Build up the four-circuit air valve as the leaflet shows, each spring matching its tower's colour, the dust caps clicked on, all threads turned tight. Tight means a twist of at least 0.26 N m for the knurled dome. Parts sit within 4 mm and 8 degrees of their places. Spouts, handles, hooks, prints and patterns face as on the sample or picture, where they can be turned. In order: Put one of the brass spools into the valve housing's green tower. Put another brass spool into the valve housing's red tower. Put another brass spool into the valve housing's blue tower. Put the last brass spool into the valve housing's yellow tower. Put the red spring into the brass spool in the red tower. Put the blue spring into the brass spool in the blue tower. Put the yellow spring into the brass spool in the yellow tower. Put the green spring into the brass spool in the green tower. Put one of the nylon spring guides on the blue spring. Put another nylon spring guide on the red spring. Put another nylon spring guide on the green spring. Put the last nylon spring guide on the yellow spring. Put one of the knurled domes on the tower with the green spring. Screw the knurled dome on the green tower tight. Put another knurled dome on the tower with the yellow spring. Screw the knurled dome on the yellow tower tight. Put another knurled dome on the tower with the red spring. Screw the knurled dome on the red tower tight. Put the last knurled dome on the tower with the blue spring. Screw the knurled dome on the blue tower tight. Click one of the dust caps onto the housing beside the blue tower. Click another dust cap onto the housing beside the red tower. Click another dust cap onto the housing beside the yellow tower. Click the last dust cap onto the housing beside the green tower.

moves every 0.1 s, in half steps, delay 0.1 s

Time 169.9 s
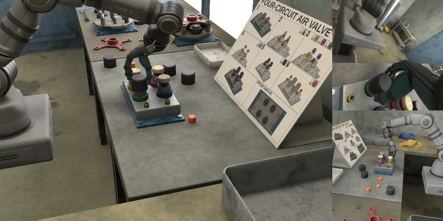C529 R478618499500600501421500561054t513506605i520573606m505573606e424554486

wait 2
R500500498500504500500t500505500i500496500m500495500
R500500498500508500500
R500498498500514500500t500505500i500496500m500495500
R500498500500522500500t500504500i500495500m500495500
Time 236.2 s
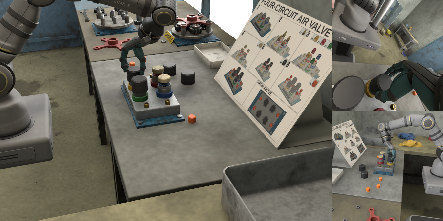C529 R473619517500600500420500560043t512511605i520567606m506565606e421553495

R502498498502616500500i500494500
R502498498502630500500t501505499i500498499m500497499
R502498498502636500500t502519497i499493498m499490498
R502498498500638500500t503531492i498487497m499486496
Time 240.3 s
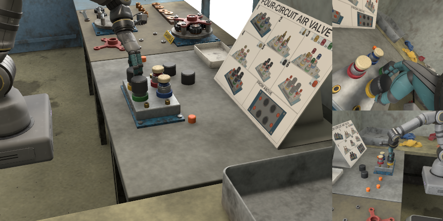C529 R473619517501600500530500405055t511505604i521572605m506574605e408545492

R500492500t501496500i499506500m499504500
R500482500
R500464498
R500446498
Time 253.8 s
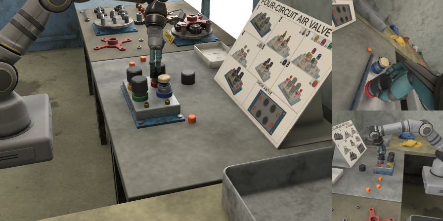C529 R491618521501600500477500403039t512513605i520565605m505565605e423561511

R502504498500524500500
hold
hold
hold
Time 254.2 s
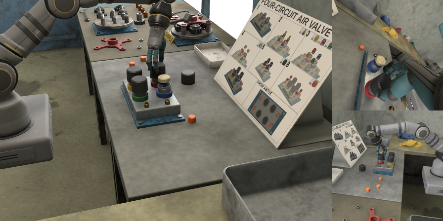C529 R490618521500600500463500407039t512513605i520565605m505565605e427566512

R502500498
hold
hold
hold
R502500498
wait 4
R502502498500498500500t502510498i499495499m500495499
R502504498500494500500t500499500i500499500m500499500
R502504498500488500500i500501500m500501500
R502504498500478500500t500499500i500502500m500502500
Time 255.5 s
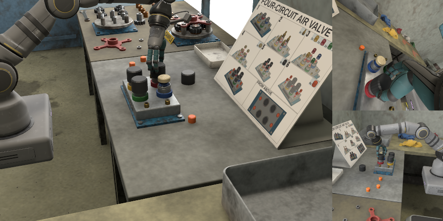C529 R491618521500600500465500406041t512511604i520566605m505565605e427566512

R502504500500460500500t500499500i500502500m500503500
R500500498500436500500t500498500i500503500m500503500
R500498498500408500500t500494500i500505500m500506500
R500498498500382500500t500495500
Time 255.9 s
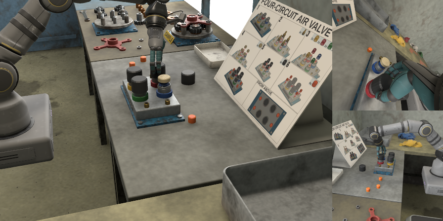C529 R491619521500600500490500400046t512510604i520569605m505569605e423562512

R500498498500368500500m500503500
R498498500500362500500t501499500
R498498500500360500500
R498500500500360500500
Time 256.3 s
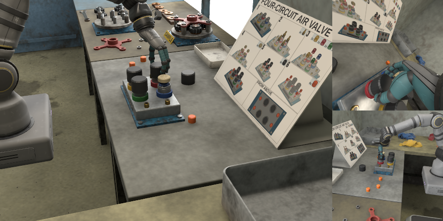C529 R491618521500600500562500421054t512506604i520572605m505573605e410549503

R498500500500368500500
R498500500502376500500
R500500500502386498500
R502498498502398498500
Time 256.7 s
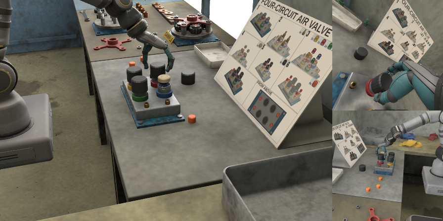C529 R490619521499600500599501487054t513506604i520572605m505573605e400542492

R504496499500408498500
R507496497500410498500
R504498499500406498500e530506471
R504498499502402498500
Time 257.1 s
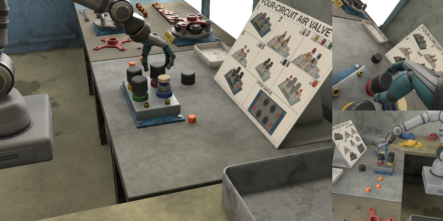C529 R490618521499600499591501541054t513506604i520572605m505573605e398541487

R504496501502392498500
R504496503504376499500
R502498502504364501500
R502498500502360500500
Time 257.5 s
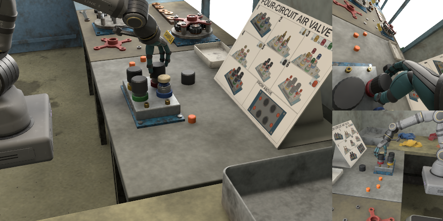C529 R490618521499600499548501588054t513506604i520572605m505573605e407544482

R500498498502360500500
R500500498502360500500
R500502498500360500500
R500502498500360500500
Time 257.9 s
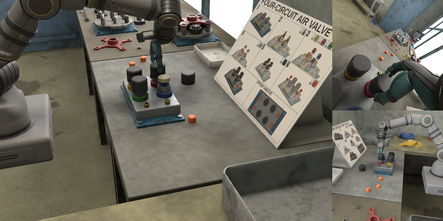C529 R491618522500600500468500595054t513506604i520572605m505573605e425554478

R498500498500378500500
R498500498500406502500
R498498498498442502500
hold
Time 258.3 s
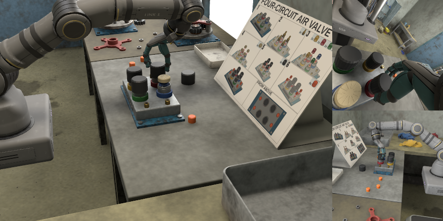C529 R491618521500600500416500554054t513506604i520572605m505573605e439570485

R498498500500490500500
hold
R500500500
R500500500500500500500
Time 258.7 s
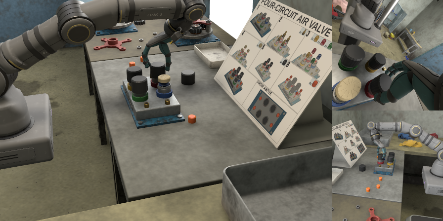C529 R490618521500600500412500547054t513506604i520572605m505573605e441573488

Rt500504500i500497500m500497500
R500498500500502500500t500505500i500495500m500495500
R502498498500506500500t500505500i500495500m500495500
R502498498500514500500t500505500i500495500m500495500
R500498498500524500500t500504500i500495500m500495500
R500498498500544500500t499500500i500499500m500495500
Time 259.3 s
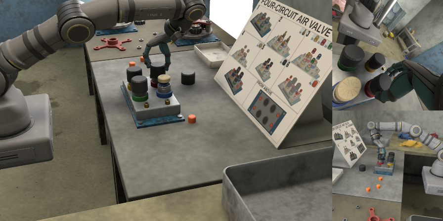C529 R491618522500600500413500550044t513511605i520567605m505567605e441573487

R500498498500566500500t500503500i500499500m500498500
R502498498500596500500t501511499i499495500m500496499
R502500500500620500500t502519497i499491499m500492498
R500500500500634500500t502519496i499490498m500491497
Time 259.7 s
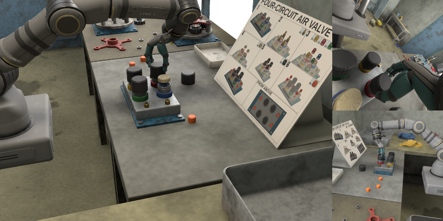C529 R491618522500600500435500576041t512512605i520566606m505566606e436565482

R500498498500638500500t502520496i499489498m500489497
R500498498500640500500
R500498498500640498500t503521496m500491498
R500500498500638498500
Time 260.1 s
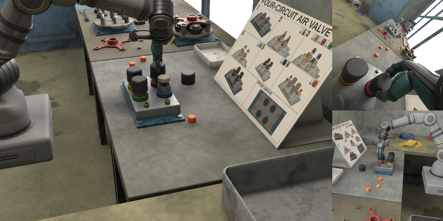C529 R491618522499600499509501600039t512512604i521564605m505564605e419550478

R500500498500634498500
R500500498500618498500
R500500498500602498500
R500500500500590498500
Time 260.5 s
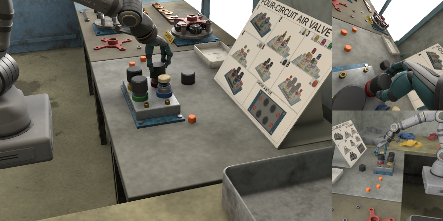C529 R491618521499600500577501564039t512513604i521565605m505564605e403542484

R500500500500586500500e479496526
R502500500500586500500
R502498500500588500500
R502498500498600498500t505520496i498489498m500490497
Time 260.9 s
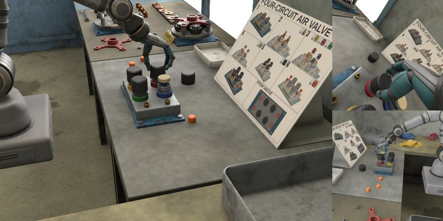C529 R490618521499600501599501517039t512513604i521565605m505565605e398541488

R502498498496618497500
R502498498496632499500
R504498501496638499500
R504498501496640499500
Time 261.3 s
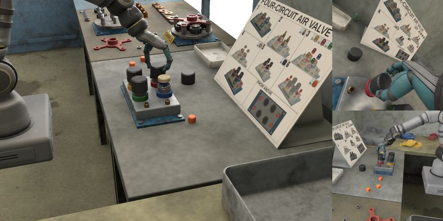C529 R490618521499600502589502454039t514513605i521565605m505564605e402543494

R502498500496642499500
R502498500496642501500
R502498500496640501500
R502498500498622502500
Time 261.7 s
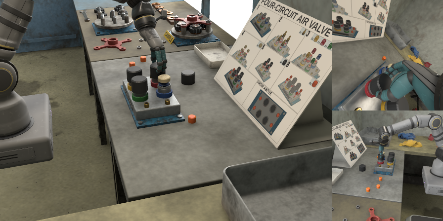C529 R490618521501600502527501404039t513512605i520564605m505564605e415552506

R502498500498594502500
R502498498498560502500
hold
R502498498
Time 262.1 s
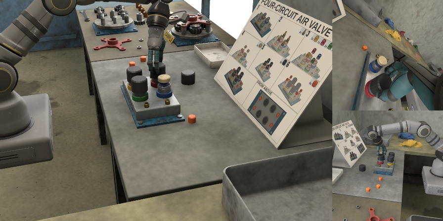C529 R490618521501600500467501406039t512513604i520564605m505564605e426564512

hold
hold
R500500498500500500500
hold
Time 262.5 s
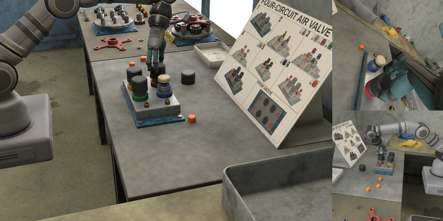C529 R490618521501600500463500407039t512513604i520564605m505564605e427566512

hold
hold
R500500498500500500500
Rt505521496
hold
